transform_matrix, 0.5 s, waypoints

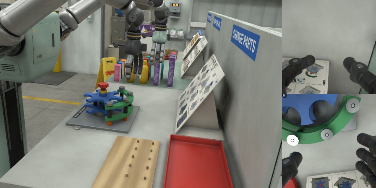R 504 52 200, 0 0 -100, 10 100 0, 79, tips 0 -49 145, 23 48 147, 0 48 147, -23 48 147. L 589 327 214, 0 -1 -100, 0 100 -1, 41, tips 0 30 145, 23 -102 129, 0 -28 146, -23 -100 131. Base. Camera 704 -1021 495, -13 93 -34, 98 16 6
right matrix: -0.995 0.096 -0.003 0.504 0.096 0.995 0.000 0.052 0.003 0.000 -1.000 0.200; gripper: 0.079; thumb: 0.000 -0.049 0.145; index: 0.023 0.048 0.147; middle: 0.000 0.048 0.147; ring: -0.023 0.048 0.147
left matrix: -1.000 -0.002 0.000 0.589 -0.002 1.000 -0.012 0.327 0.000 -0.012 -1.000 0.214; gripper: 0.041; thumb: 0.000 0.030 0.145; index: 0.023 -0.102 0.129; middle: 0.000 -0.028 0.146; ring: -0.023 -0.100 0.131
base: 0.000 0.000 0.000

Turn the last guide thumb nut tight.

right matrix: -0.996 0.086 -0.004 0.506 0.086 0.996 -0.002 0.049 0.004 -0.003 -1.000 0.201; gripper: 0.080
left matrix: -1.000 -0.001 -0.007 0.588 -0.001 1.000 -0.003 0.327 0.007 -0.003 -1.000 0.215; index: 0.023 -0.102 0.130; ring: -0.023 -0.104 0.128
